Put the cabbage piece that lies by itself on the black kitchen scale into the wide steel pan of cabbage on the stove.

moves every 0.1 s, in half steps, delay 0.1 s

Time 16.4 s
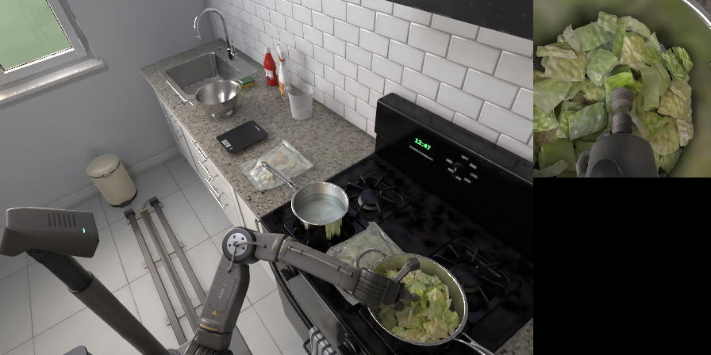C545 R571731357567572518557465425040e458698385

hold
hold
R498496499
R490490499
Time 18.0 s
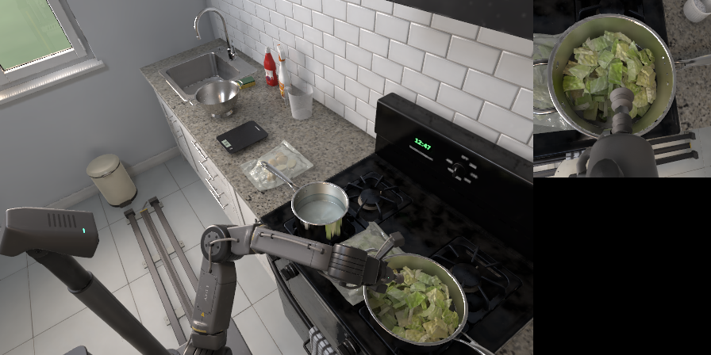C545 R555697353567572517557465425040e447687380

hold
hold
hold
hold
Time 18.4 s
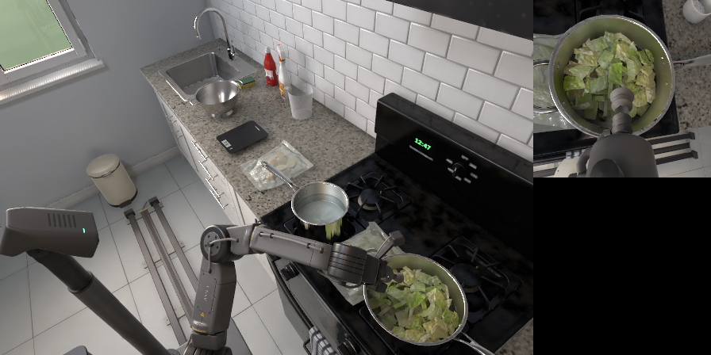C545 R555697353567572518557465425040e447686380

hold
hold
hold
hold
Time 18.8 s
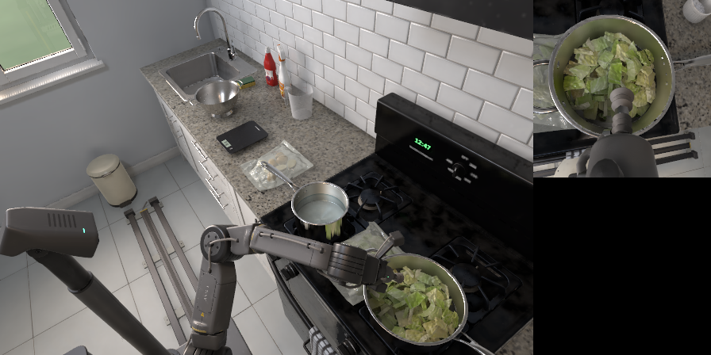C545 R555697353567572518557465425040e447686380

hold
hold
hold
hold
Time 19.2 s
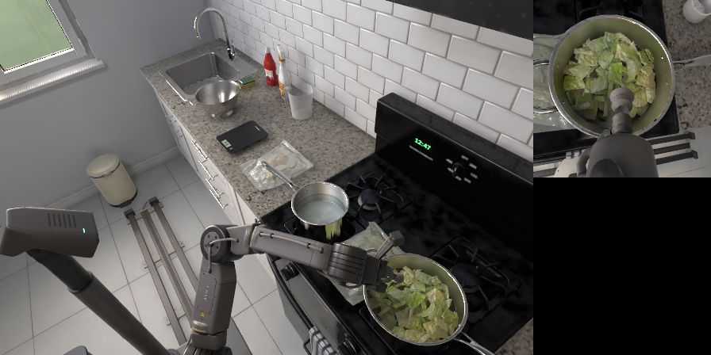C545 R555697353567572518557465425040e447686380

hold
hold
hold
hold
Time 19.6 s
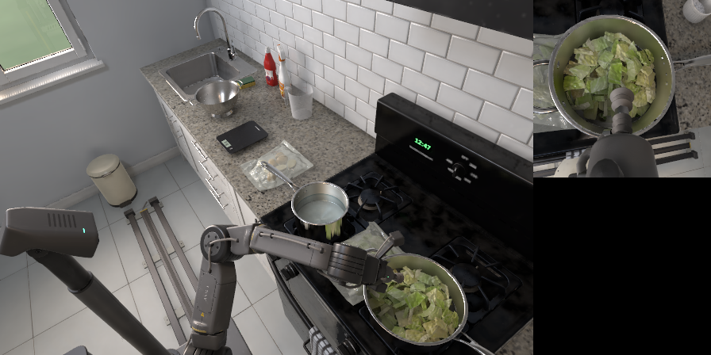C545 R555697353567572518557465425040e447686380

done
